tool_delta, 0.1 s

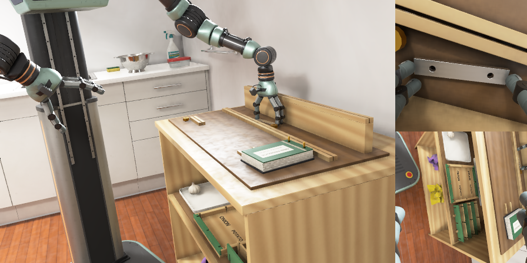R -336 180 947, 48 70 53, 76 -64 15, 126, tips 0 -75 146, 12 74 147, -12 74 147. L 234 363 1335, 0 100 0, -55 0 83, 101, tips 0 61 146, 12 -59 146, -12 -55 147. Base. Camera 390, -3 28 96, 100 10 0

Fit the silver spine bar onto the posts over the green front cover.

R500500500500500500500 L489520501500500509484t500497501i500505501m500500499 B500500500
